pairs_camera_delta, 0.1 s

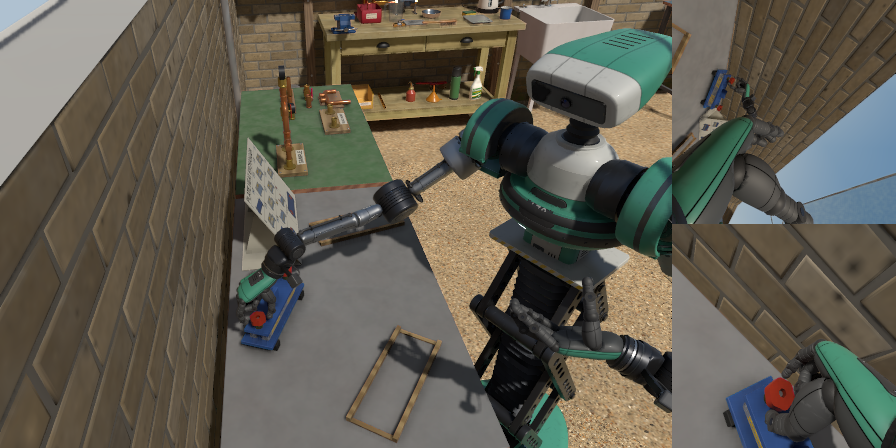R -198 236 1269, 2 81 58, -94 21 -26, 29, tips 15 16 124, 15 77 125, 6 43 74, -10 40 66, -21 39 60. L 349 120 817, -47 -88 -7, 83 -41 -39, 96, tips 15 12 123, 21 -106 124, 4 -106 125, -13 -107 122, -28 -104 102. Base. Camera 1028, -2 -81 -58

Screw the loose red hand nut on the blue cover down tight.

R: position x=+0 y=+0 z=+1 rotation rx=-0.1 ry=+0.2 rz=+0.1 grip=-4 thumb thumb_x=+0 thumb_y=+4 thumb_z=+0 index index_x=+0 index_y=-4 index_z=+0 middle middle_x=+0 middle_y=+0 middle_z=+0 ring ring_x=+0 ring_y=+0 ring_z=+0 little little_x=+1 little_y=+0 little_z=-1 | L: position x=+0 y=+0 z=+0 | base forward=+0 left=+0 turn_left=+0.0
